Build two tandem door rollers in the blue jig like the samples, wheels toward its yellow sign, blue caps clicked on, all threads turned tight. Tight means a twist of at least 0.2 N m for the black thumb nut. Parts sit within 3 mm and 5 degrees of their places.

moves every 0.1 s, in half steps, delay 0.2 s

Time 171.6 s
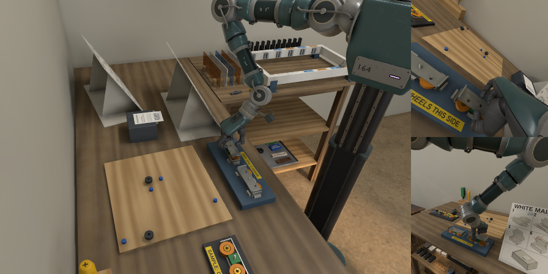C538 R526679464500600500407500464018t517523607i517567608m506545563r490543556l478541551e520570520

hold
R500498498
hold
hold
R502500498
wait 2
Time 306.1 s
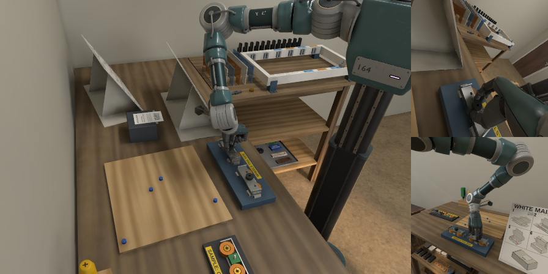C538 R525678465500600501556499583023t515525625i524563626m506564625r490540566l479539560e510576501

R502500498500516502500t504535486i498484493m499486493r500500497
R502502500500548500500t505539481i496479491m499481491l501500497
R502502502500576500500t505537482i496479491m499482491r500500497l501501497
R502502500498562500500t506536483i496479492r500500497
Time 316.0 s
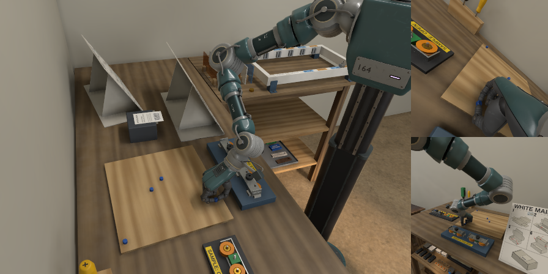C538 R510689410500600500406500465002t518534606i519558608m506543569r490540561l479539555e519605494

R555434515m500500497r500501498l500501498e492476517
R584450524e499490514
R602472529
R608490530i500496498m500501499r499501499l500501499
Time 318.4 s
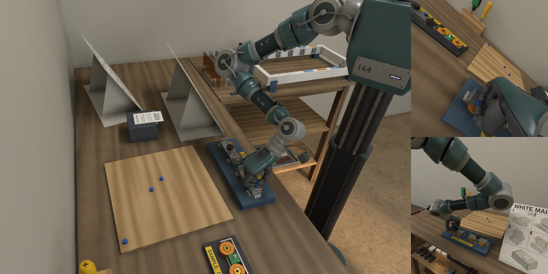C538 R543683420500600500406500465002t518533607i519557608m506544567r490541560l478541554e524611496

Rt500509496i501491494m500499500r500500499l501500500
R502504502t501512494i502488492m500500498r500501498l501500499
R504510502m500500497r500501497l500501498
R504516504t502513493i502486492l500501498
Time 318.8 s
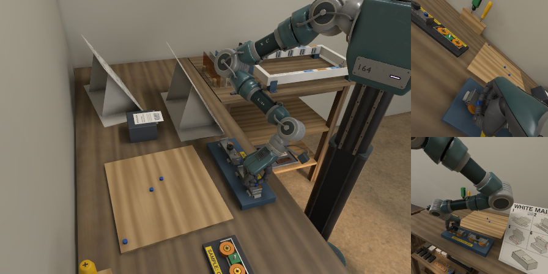C538 R543683420500600500406500465001t517534606i519557607m506544567r490542560l479541554e524611497

R504522504t503516492i500484491m500501498r500501498l500501498
R503526508t504517491i500483489m500501498r500501498
R503532510t504520489i501481489
R503534512t504523487i502479487
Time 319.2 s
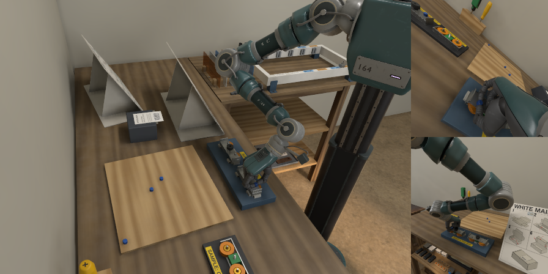C538 R543684420499600498407498464001t517535604i521557605m506545564r490543557l478542552e525611497

R503530512t504524487i503478488
R503522510t505523487
R503514508
R503508506
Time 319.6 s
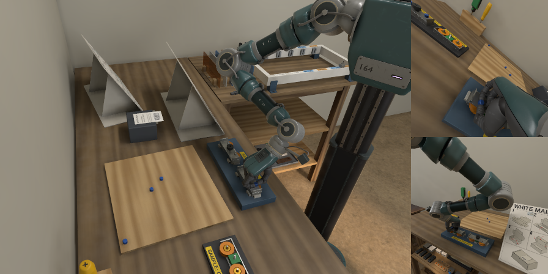C538 R543684420499600498407498464000t515536603i520556604m506545563r490543556l478542551e525611497

R504502504
hold
Rt506524484i504478485
hold
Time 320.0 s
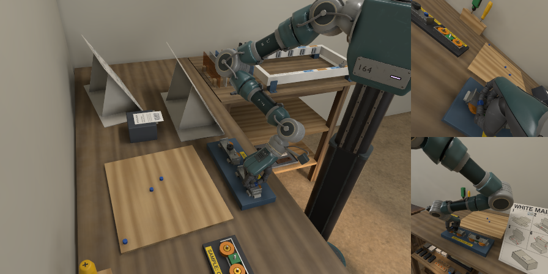C538 R543684420500600499407499464000t515536605i520555606m506545563r490543556l478542551e525611497

hold
Rt503513493i502488494
Rt501500500i500499500
Rt500499500i500501500
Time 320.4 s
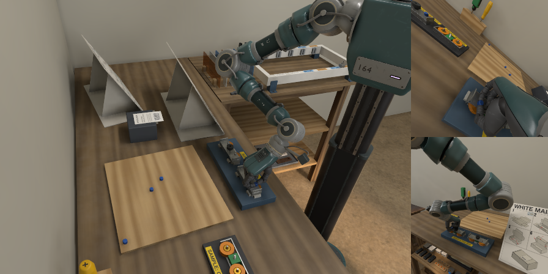C538 R543684420500600499407500464000t514536605i519556606m506545563r490543556l478542551e525611497

Rt500498500
Rt500497500i500501500
Rt500497500i500501500
Rt501494501i499507502m500499504r500498503l500498502
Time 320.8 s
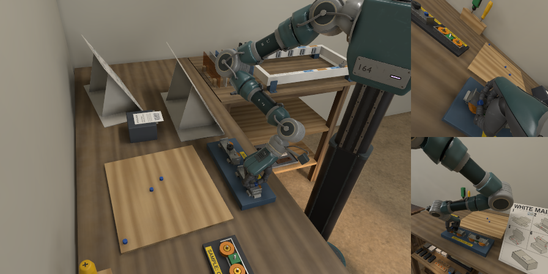C538 R543684420500600500407500465003t515533605i519557605m506545563r490543556l478542551e525611497

Rt502494502i498508503m500499507r500497504l500499503
Rt503494502i498509504m500498507r500498507l501498506
Rt502498501i498509504m500500506
R500500500t501501500i498508504m500500504r500500504l500500503
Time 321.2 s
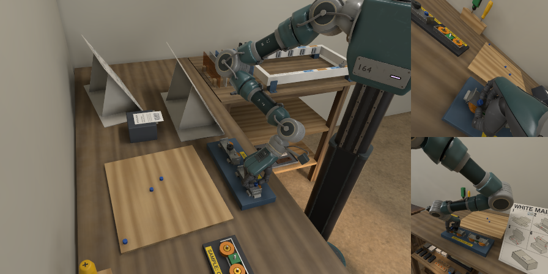C538 R543684420500600500407500464011t517527607i518562606m506543570r490540562l479540556e525611497

R502496498t500502500i498508504m500501503r500500502l500500502
R502494496t500502500i498506503r500500502l500500502
Rm500500501r500500502
Ri499501501
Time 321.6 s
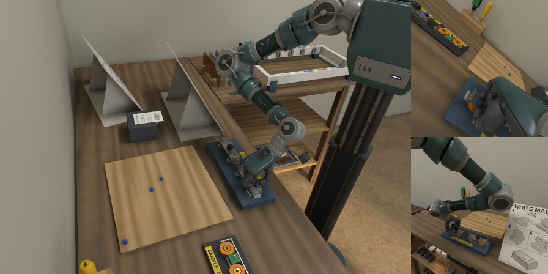C538 R544683420500600500407500465013t518529607i517569609m506544573r490540565l479540559e525611497

hold
Ri500498500
Ri500498500
R502500498i500497500
R502500498i500497499
Ri500497499
Ri500498499
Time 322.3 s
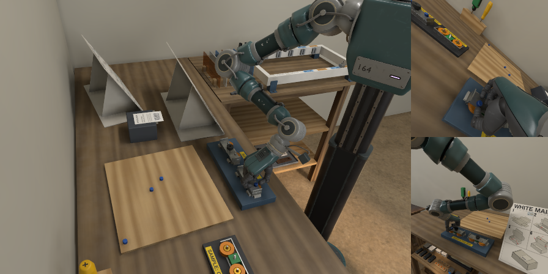C538 R543683419500600500406500465011t518529607i517567609m506543574r490540566l479540559e525612496

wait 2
Rt500504500i501494500
hold
Ri501494500
Rt500502500i501494500
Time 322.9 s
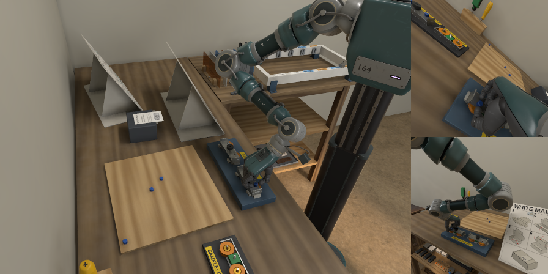C538 R543683419500600500406500465005t518532607i518561608m506543574r490540566l479540559e525612496

Rt500502500i501494500
Rt500502498i500495497
Rt501512492i502487490m500500498r500500498l500500498
Rt503521485i505480483m500500497r500500497
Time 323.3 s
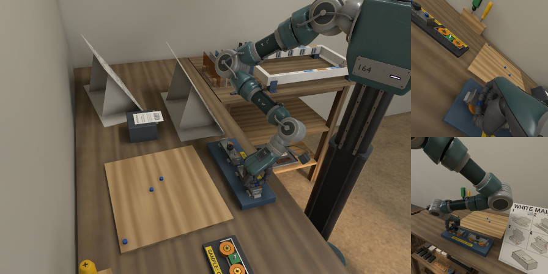C538 R543683419500600500406500465002t518533607i519557609m506543574r490540566l479540559e525612496

R504502502t504523484i505478481m500500497l501500497
R502506502t504523485i502478485m500500497r500500497
R501512506t505524484i504478485m500500497r500500497l501501498
R503518508t504522486m500500497l500500498
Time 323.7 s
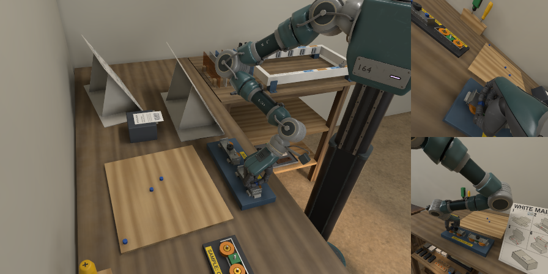C538 R543683419500600500406500465000t517537604i519554606m506543571r490540563l479540556e525612496

R503528510m500500497r500500497l500500498
R501538512
R503538514t504522485m500500497r500501497l500501498
hold
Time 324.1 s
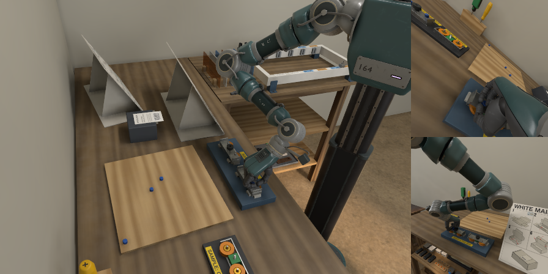C538 R543684419499600498406499465000t517537604i520554605m506543567r490540560l479540554e525612497

R503530512
R503520510m500501498r499501498l500501498e498500496
R503512508
R503506506
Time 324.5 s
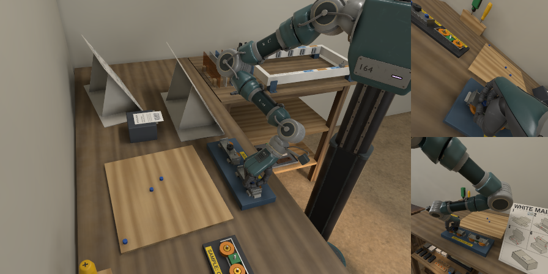C538 R543684419500600498407499464000t517537604i520554605m506544564r490541558l479541552e525611497

R504504504
Rt504523484m500501499r500502499
hold
hold
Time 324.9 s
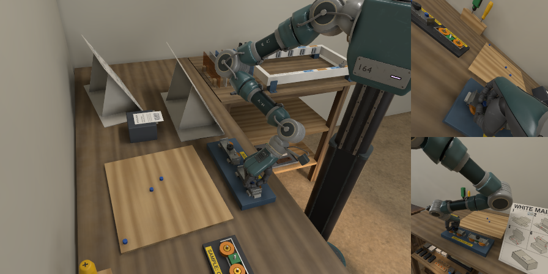C538 R543684419500600499406500465000t517537606i520553606m506545563r490543556l478542551e525611496

R504502502t502513492i502488493r500499500
R504500500t500500499i500499500m500499501
R502498500t500499500i500501500
R504496500t500498500i500502500
R502496500t500497500i500503500
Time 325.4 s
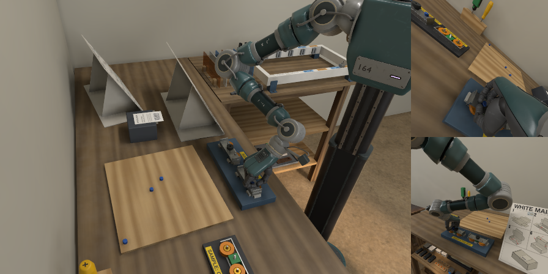C538 R543683419500600500406500465000t517536605i519554606m506544563r490542556l478542551e525611496

R502496498t500497500i500504500r500500501l500500501
R502496498t500492502i498510501m500499505r500499504l500499501
Rt500494501i498509501m500499507l501498505
R502498500i498507501m500499507r500499507l500499503
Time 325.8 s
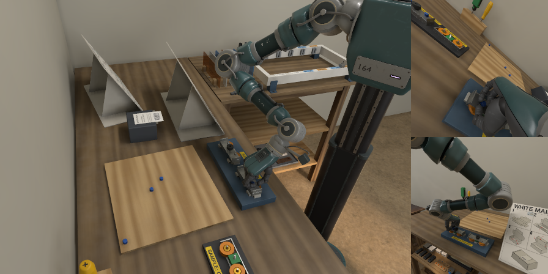C538 R543683419500600500406500465007t517530606i519561607m506544566r490541558l478541552e525611496

Rm500500506r500499505l501498504
Rr500499504l501498503
Rr500500502
R502500500500498500500m500500501r500500502l500500502
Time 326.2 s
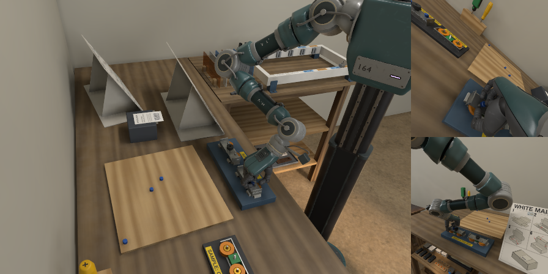C538 R543683419500600500406500465012t517528606i517565607m506543573r490540564l479539556e525611496

R500500502500488500500m500500501
R497498506500478500500
R497498508500472500500l500501501
R497498508500470500500
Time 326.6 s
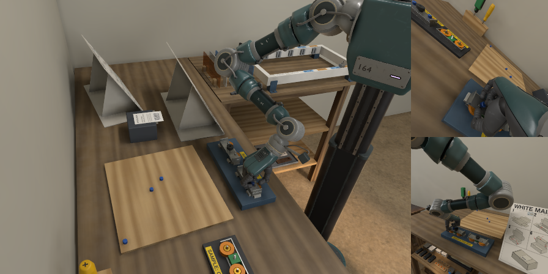C538 R542683419500600500409500457012t517528606i517566607m506543574r490540566l479539558e523609497

R495500506500470500500
R495500506500472500500
R498500504500482500500
R502502500
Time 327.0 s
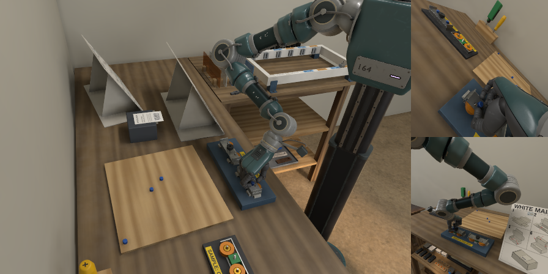C538 R541683421500600501421500438012t517528606i517566607m506543574r490540566l478539559e521603502

hold
hold
hold
Rt500503500i500498500
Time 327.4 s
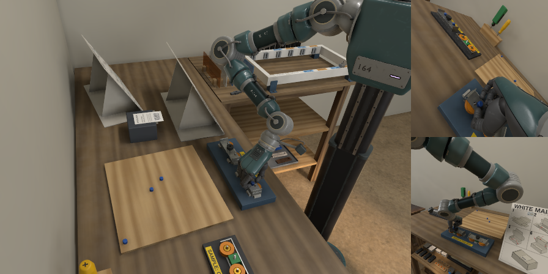C538 R541683421500600500422500437012t517528606i517566607m506543574r490540566l478539559e521602502

R502500502t501505500i501496500
Ri501495500
R502498502i500495500
Rt500502500i500495500
Ri500495500
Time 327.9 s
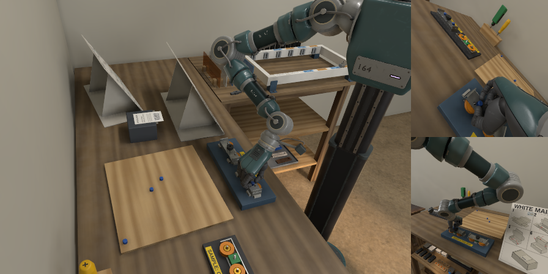C538 R541683421500600500422500437004t518532606i518560608m507543574r490540566l478539559e521602502

Rt500502500i501495500
Rt500499499i500499499
Rt500502498i500498498m500500498r500500498l501500499
Ri500498498m500500497r500500497l501500497
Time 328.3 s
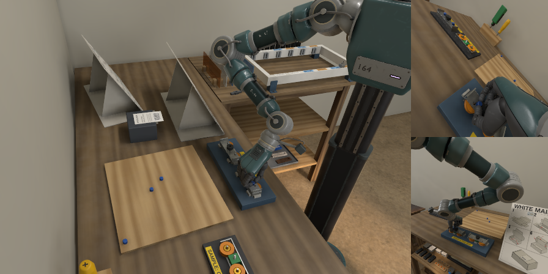C538 R541683421500600500422500437002t518533607i519557608m507543574r490540566l478539559e521602502

Rt501504499i501497499m500500497
R502498500m500500497r500500497
R502494500m500500497r500500497l500500498
R502488500t500503499i500496499m500500497l500500498
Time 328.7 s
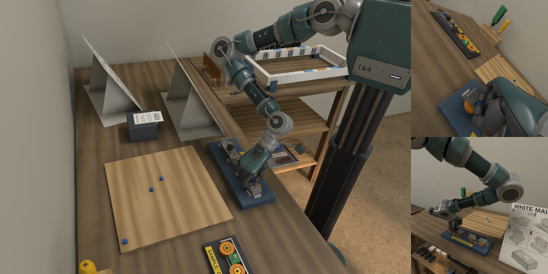C538 R541683421500600500422500437002t518534606i519557608m507543571r490540563l479539556e521602502

R504486500500502500500m500500497r500500497l500500498
R506490499500512500500
R508494497500522500500t500504498i501496498m500500497r500501498l500501498
R512498495500528500500e506526480
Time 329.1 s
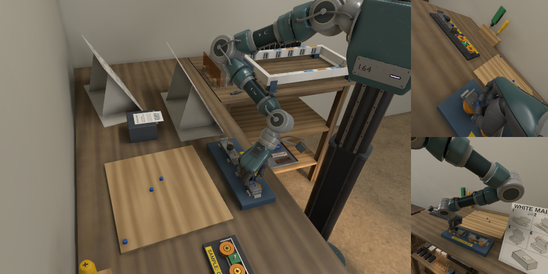C538 R541681421500600500419500442001t518534606i518557608m507543567r490540559l479539554e521602502

R512498495500530502500
R510498497500530502500m500501499r500501499l500501499
R510498497500528500500
R508498499500518500500
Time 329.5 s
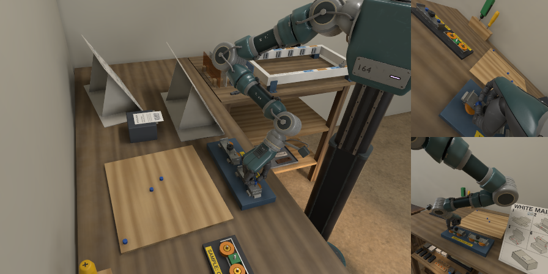C538 R543680420500600500410500457001t518534606i519557608m507544565r490541558l478541553e523608498

hold
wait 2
R500502498
R500506498
R500508498
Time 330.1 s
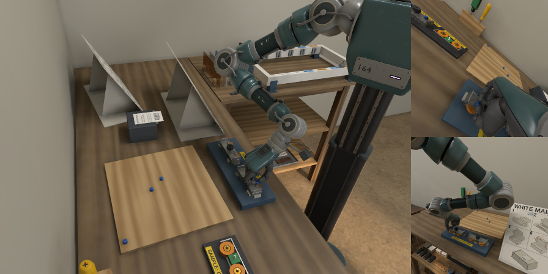C538 R543680420500600500406500465002t518534606i519557608m507544564r490541558l478541552e524610497

R502508500
R502508500
R502508500
hold
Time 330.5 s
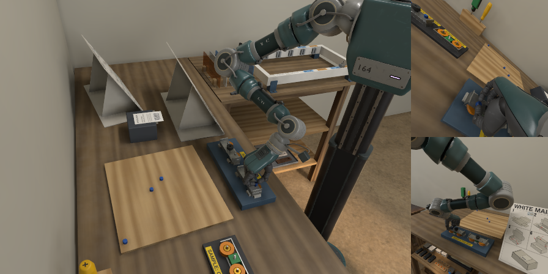C538 R543682420500600500406500465002t518534606i519557608m507544564r490541558l478541552e524611497

hold
hold
Rt502510496i502489494m500500501r499501501l500500501
Rt503519490i504482488
R502506502t504526483i506476481r500501500
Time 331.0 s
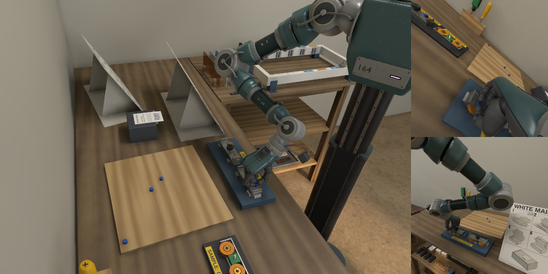C538 R543682420500600500406500465002t518534606i519557608m507544565r490542558l478541552e524611497

R504510502m500500499r500501498l501500499
R504514504m500501498
R501518506
R501522506l500501499
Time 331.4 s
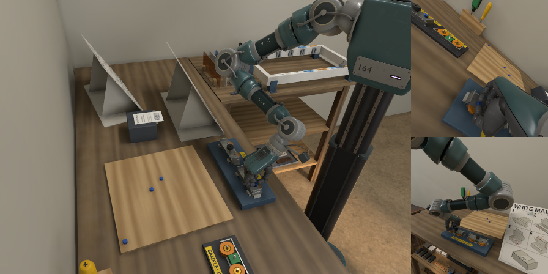C538 R543682420500600499406499465002t518534606i518557608m507545564r490543557l479541552e524611497

R501524506
hold
hold
hold
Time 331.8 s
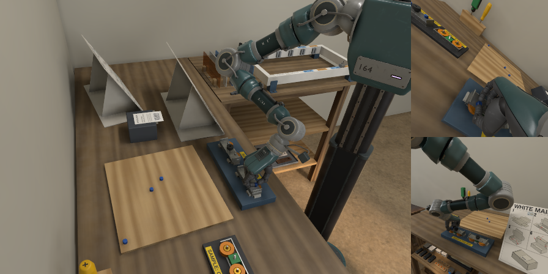C538 R543683420500600498407499464002t518534606i518557608m507545563r490543556l478542551e525611497

R501526508
R501528508
R501532510
R499534510
hold
Ri505475485m500500499r500500499
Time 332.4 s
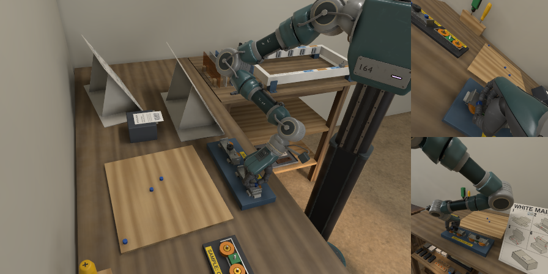C538 R543683420499600498407499464002t518534605i519558606m507545563r490543556l478542551e525611497

hold
hold
R501522508
R501514506
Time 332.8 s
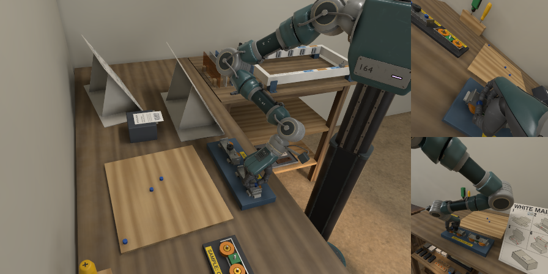C538 R543683420500600498407499464002t518535605i519558606m507545562r490543556l478542551e525611497

R502508502
R502506502
R502506502t503526482i505475482
hold
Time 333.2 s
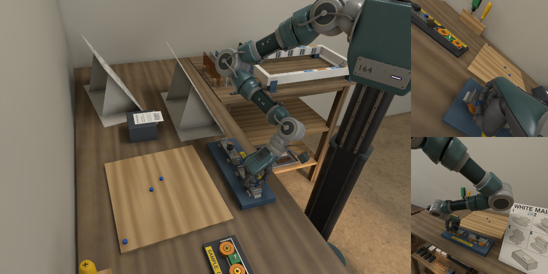C538 R543683420500600499406500465002t518534606i519557607m507545562r490543556l478542551e525611497

hold
Rt503523485i504478485
Rt503519488i504482488m500500499r500501499l500500499
R502504502t502515492i503486492
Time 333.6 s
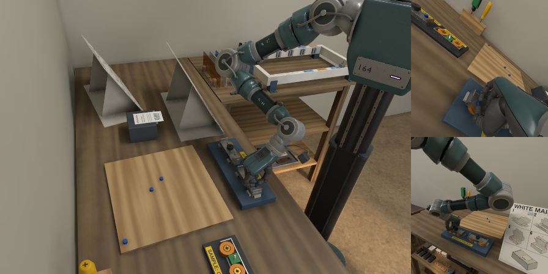C538 R543683420500600499406500465002t518534607i519557608m507545562r490543556l478542551e525611497

R502500502t501510495i502490495
R502498502t501508496i502492496
R504496502t501507497i501493497m500500501
R504496500t500505497i500494497
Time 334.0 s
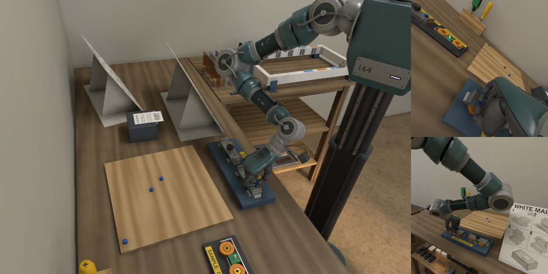C538 R543683420500600500406500465002t518534607i520557608m507545561r490544555l478542550e525611497

Ri500495497r500500501l500500501
Rt500504498m500500501
Rm500499502r500499502l501499502
Rt500503499i500497499l501499501
Rt500501500i500499500m500500499r500500499l500500499
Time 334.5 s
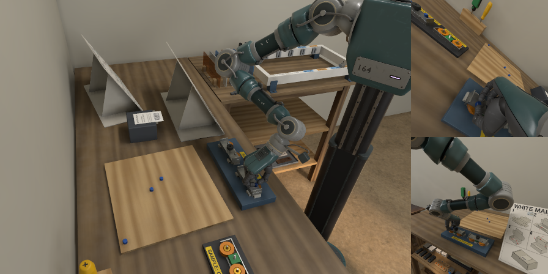C538 R543682420500600500406500465002t518534607i518557608m507544564r490543557l478541552e525611497

Rt500499500i500501500
Rt500498500i500501500
Rt500497500i500502500
Rt500497500i500503500
Rt500495500i499508499m500500502r500500502l500500501
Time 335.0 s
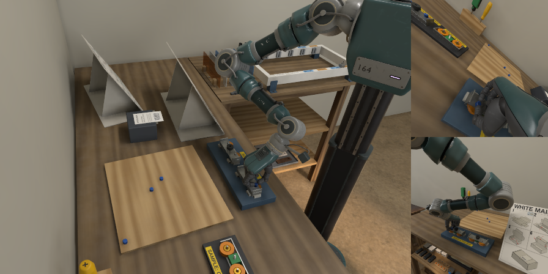C538 R543682420500600500406500465005t517532607i518559609m507545562r490543555l478542550e525611497

Rm500499506r500499504l501498505
Rm500499509r500498507l501498504
Rm500498508r500499504l501498506
R502496500m500500506l500500503e494492497
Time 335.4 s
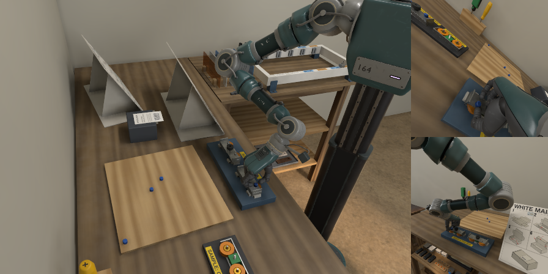C538 R543682420500600500406500465012t517528607i517566608m507544568r490542559l478540554e525611497

R502482500r500500502l500500503
R498468500
R476462504l500500502
R447466509r499500502
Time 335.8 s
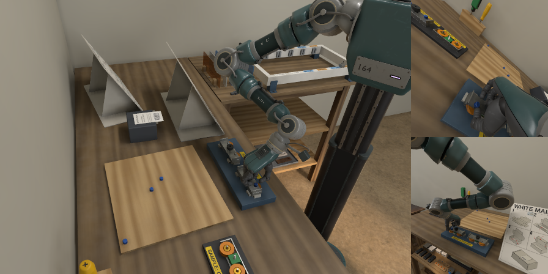C538 R543679420500600500406500465012t518528607i517566608m507544573r490541563l478540558e523609497

R412478516m499500501
R390492518r500500502l501499501
R375498523
R371498522r500499501
